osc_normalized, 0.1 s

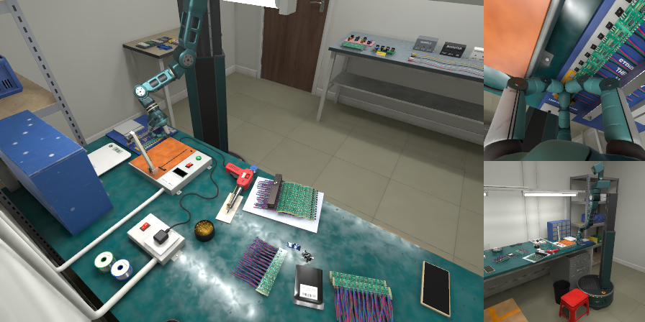R 245 -262 767, -3 4 -100, -73 -68 0, 5, tips 0 -11 136, 9 5 137, -9 5 136. Base. Camera 1396 -67 1560, -74 14 -66, 19 98 0

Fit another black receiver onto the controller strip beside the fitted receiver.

[0.000, 0.000, 0.000, 0.000, 0.000, 0.000, 1.00, 0.000, 0.016, 0.000, -0.017, -0.010, 0.000, 0.012, -0.011, 0.000, 0.000, 0.000, 0.000]
